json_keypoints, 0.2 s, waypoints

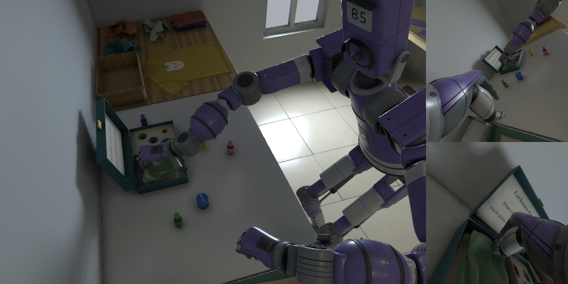R 792 -194 52, 35 -31 -88, 89 -17 41, 0, tips 13 38 125, 16 52 126, 6 45 64, -10 43 57. L 555 289 188, 15 -21 -97, -55 79 -26, 13, tips 15 -27 124, 15 -67 126, 6 -44 74, -10 -40 66. Base. Camera 711 624 971, -15 -68 -72, -96 27 -5
{"right": {"points": [750.1, -156.5, 157.7, 782.9, -192.5, 47.6, 800.8, -196.0, 55.8], "thumb": [12.7, 38.4, 125.3], "index": [16.4, 52.3, 125.9], "middle": [6.4, 44.7, 63.9], "ring": [-10.2, 42.7, 57.1]}, "left": {"points": [536.9, 314.7, 304.2, 545.5, 302.3, 184.0, 564.0, 275.8, 192.7], "thumb": [14.9, -26.7, 124.5], "index": [15.4, -66.7, 125.7], "middle": [6.4, -43.6, 74.3], "ring": [-9.8, -40.4, 66.1]}, "base": [0.0, 0.0, 0.000]}

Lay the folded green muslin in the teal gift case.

{"right": {"points": [746.3, -154.7, 157.2, 777.0, -191.0, 46.6, 794.8, -194.9, 54.6], "thumb": [15.6, 51.0, 121.8], "index": [17.9, 41.4, 121.9], "middle": [6.4, 44.6, 63.2], "ring": [-10.1, 41.9, 56.7]}, "left": {"points": [536.8, 314.7, 304.4, 545.3, 302.4, 184.2, 563.9, 275.8, 192.9], "thumb": [15.1, -26.5, 123.8], "index": [14.9, -67.4, 125.7], "middle": [6.3, -43.5, 73.5], "ring": [-9.8, -39.6, 65.7]}, "base": [-0.2, 0.0, 0.000]}
